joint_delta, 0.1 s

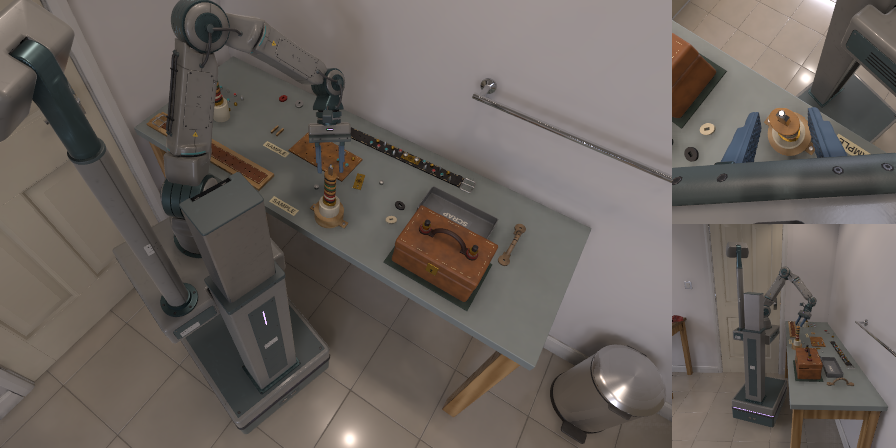R joints 50 28 -47 116 -15 65 -52, -41 -356 217, -51 36 -78, 59 81 -1, 48. Torso joints 527. Base. Camera -650 170 1118, 42 -38 -82, -64 -77 3

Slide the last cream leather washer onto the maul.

R504500504443504553484501 B500500500
